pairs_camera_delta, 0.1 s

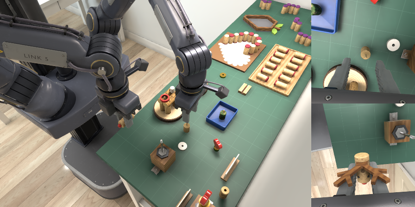R -84 46 615, 8 63 78, 75 47 -46, 21. L 111 32 721, 8 63 77, -56 67 -49, 41. Base. Camera 685, -8 -63 -77

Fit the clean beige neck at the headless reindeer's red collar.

R: position x=+0 y=+0 z=+0 grip=-21 | L: position x=-9 y=+11 z=+9 rotation rx=+0.1 ry=-0.2 rz=+0.2
